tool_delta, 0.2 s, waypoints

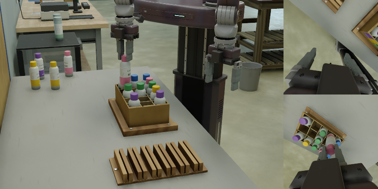R -63 395 1370, 0 100 -1, -86 0 51, 27. L 265 429 1180, 0 100 0, -68 0 74, 94. Base. Camera 625, 0 37 93, 100 0 0

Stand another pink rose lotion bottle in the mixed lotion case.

R498502516501499500475 L500500500500500500500 B500500500
